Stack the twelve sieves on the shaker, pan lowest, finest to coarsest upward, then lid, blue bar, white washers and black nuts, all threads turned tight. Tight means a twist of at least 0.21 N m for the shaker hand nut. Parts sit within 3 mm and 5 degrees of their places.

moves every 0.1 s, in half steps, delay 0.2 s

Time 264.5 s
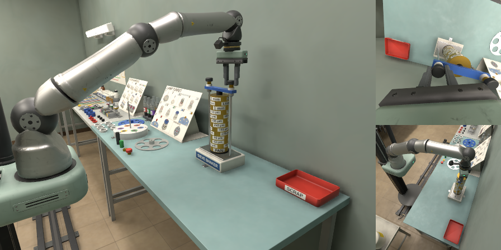C517 R540535496501600500421500562031e464492449

hold
hold
hold
hold
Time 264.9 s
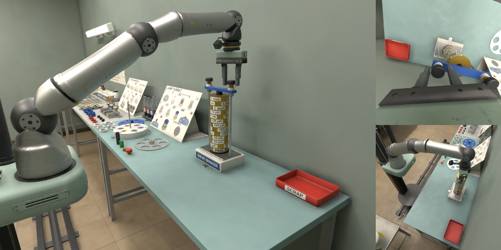C517 R540535496501600500422500562044e464491449

hold
R500478500500500500509
R497456499500498500521
R482452491500488500500
R467460479498478501511
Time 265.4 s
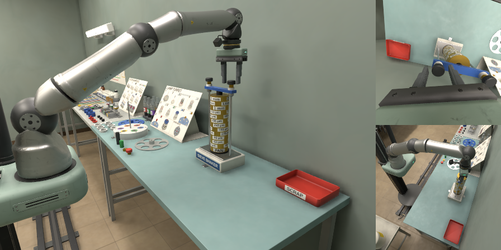C517 R540530496501600500421500562065e464492450

R454472468500470500500
R446488466500466500510
R442494464500464500500
R442494464500464500510
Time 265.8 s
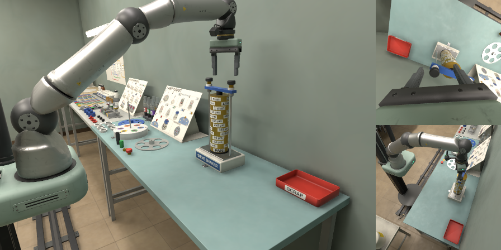C517 R531524490501600500410501544086e456477440

R442496464499464503500e454450449
R443496466499464503510e454456454
R446496466500464500500e450460461
R447494468500466500504e449464467
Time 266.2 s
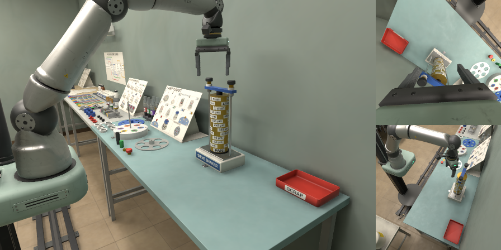C517 R518523482500600500402500518106e445465429

R459496475500474500500
R473498482501482502500
R487500492
hold
